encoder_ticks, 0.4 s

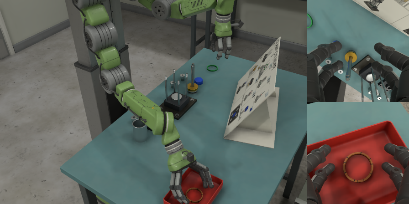R joints 18 14 -3 81 164 56 -103, 644 -382 32, 66 -23 -71, -32 -95 1, 87, tips 19 -52 147, 18 52 147, -18 51 147, -18 -51 147. L joints 0 -41 96 61 112 158 -114, 422 196 216, 0 0 -100, 70 -72 0, 52, tips 18 34 146, 18 -34 147, -18 -34 146, -18 34 146. Torso joints 830. Base. Camera 972 -986 935, -49 62 -61, 81 59 -5
2249,2211,2011,2974,3911,2682,872,87,19,-52,147,18,52,147,-18,51,147,-18,-51,147,2046,1587,3144,2738,3317,3843,749,52,18,34,146,18,-34,147,-18,-34,146,-18,34,146,830,0,0,2048

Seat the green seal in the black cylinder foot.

2252,2249,2071,2993,3830,2961,775,83,19,-47,147,18,50,147,-18,49,146,-18,-49,147,2046,1587,3144,2738,3317,3843,749,53,18,34,146,18,-35,147,-18,-35,147,-18,35,146,830,0,0,2048
